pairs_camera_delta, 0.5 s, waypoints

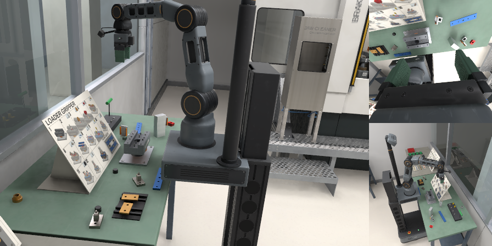R -271 -287 1429, -6 94 34, 6 -34 94, 94. Base. Camera 1516, 6 -94 -34

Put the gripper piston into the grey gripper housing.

position x=-36 y=+5 z=+28 rotation rx=+0.7 ry=+0.2 rz=+2.5 grip=-40 | base forward=+0 left=+0 turn_left=+0.0
